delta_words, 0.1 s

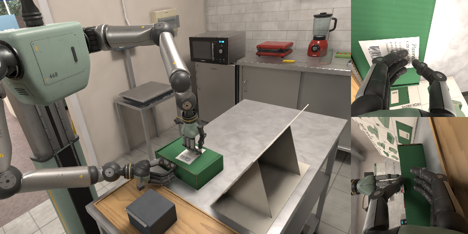R -82 598 743, 99 15 8, -14 99 -4, 20, tips 0 -20 145, 23 11 145, 0 18 146, -23 16 145. L 33 562 834, 13 98 13, 74 -18 65, 8, tips 0 15 145, 23 -12 147, 0 -11 147, -23 -12 146. Base. Camera 1516, -5 44 90, 99 11 0

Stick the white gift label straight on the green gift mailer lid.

R right 3 down 5 away 4 tipaway 1 tipright 1 open 1t500499500i500514502m500501500r500502501 L left 4 down 5 near 3 tipaway 0 open 3t500499500i500495502m500498501r500497501
